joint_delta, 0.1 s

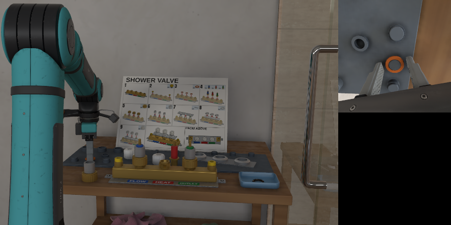R joints 5 7 105 0 67 -98, 705 -61 27, 0 0 -100, -100 -5 0, 44. Camera -603 -155 421, 97 -13 -19, -13 -99 1

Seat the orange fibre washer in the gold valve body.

R500500501500500500485
